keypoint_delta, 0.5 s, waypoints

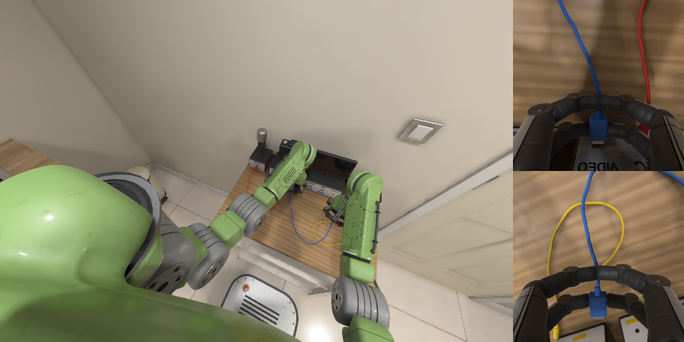R 327 687 283, 0 100 0, -69 0 72, 0, tips 18 -6 130, 18 4 130, -18 15 129, -18 -17 130. L 171 716 444, -1 100 0, -91 -1 42, 0, tips 19 7 130, 18 -4 130, -18 -16 130, -18 16 130. Base. Camera 746, 0 79 61, 100 0 0

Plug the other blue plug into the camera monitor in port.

R500500500t500524477i500464461m500464467r500537466 L501499503496501503504501499t500475476i500536461m500538465r500462465 B500500500
